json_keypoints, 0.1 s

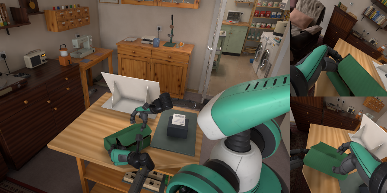R 514 -16 175, 10 27 -96, 99 -11 7, 55, tips 15 12 125, 24 82 125, 6 82 125, -10 40 66, -21 39 60. L 533 107 93, 76 -49 -43, -54 -84 0, 0, tips 18 -42 124, 25 -58 127, 7 -56 126, -10 -43 56, -22 -42 50. Base. Camera -40 539 791, 59 -64 -49, -72 -69 3
{"right": {"points": [502.1, -47.8, 289.7, 477.0, -11.5, 172.0, 551.4, -20.0, 177.5], "thumb": [14.7, 11.6, 124.6], "index": [23.6, 81.7, 125.3], "middle": [6.1, 81.6, 125.3], "ring": [-9.5, 40.4, 65.7], "little": [-21.5, 38.8, 59.5]}, "left": {"points": [442.2, 166.1, 143.6, 528.0, 98.8, 92.6, 538.9, 115.7, 92.5], "thumb": [18.2, -42.2, 123.9], "index": [24.6, -58.4, 127.1], "middle": [6.6, -56.3, 126.3], "ring": [-10.1, -43.5, 55.6], "little": [-22.1, -41.9, 50.4]}, "base": [0.0, 0.0, 0.000]}

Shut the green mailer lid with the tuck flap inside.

{"right": {"points": [503.7, -48.0, 287.9, 477.4, -11.5, 170.5, 551.9, -19.9, 175.2], "index": [23.6, 82.1, 125.3], "middle": [6.1, 81.6, 125.2], "ring": [-9.5, 40.5, 65.8], "little": [-21.0, 39.3, 59.3]}, "left": {"points": [443.4, 166.2, 141.9, 528.3, 98.3, 90.2, 539.3, 115.1, 90.1], "thumb": [19.5, -66.7, 112.1], "index": [21.9, -46.1, 122.9], "middle": [5.9, -47.9, 122.9], "ring": [-10.3, -43.7, 55.4], "little": [-21.7, -41.9, 50.3]}}
